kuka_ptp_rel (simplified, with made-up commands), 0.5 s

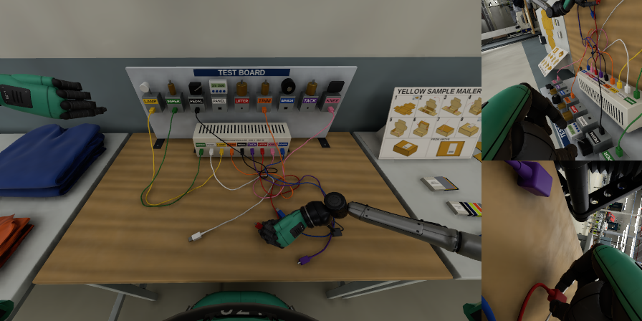R joints 39 62 -75 110 122 -43 -160, 327 -72 26, 45 66 -60, -85 53 -6, 2, tips 14 35 123, 16 59 125, 7 45 63, -10 43 56, -22 41 51. L joints 42 94 -36 99 151 -58 -144, 492 358 349, 83 -27 -50, 34 94 6, 12, tips 16 -28 124, 15 -65 126, 6 -43 74, -10 -40 66, -21 -39 59. Torso joints 310. Base. Head 0 43. Camera 110 0 566, 69 0 -73, 0 -100 0

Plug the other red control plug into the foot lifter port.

R: PTP_REL {A1 2.01, A2 1.58, A3 1.21, A4 3.79, A5 -1.15, A6 -0.65, A7 4.86}
R: GRIP(0.0)
R: SET_thumb({thumb_x 1.2, thumb_y 0.4, thumb_z 0.2})
L: PTP_REL {A1 -0.01, A2 -0.16, A3 0.06, A4 -0.08, A5 -0.17, A6 -0.04, A7 0.11}
L: GRIP(11.7)
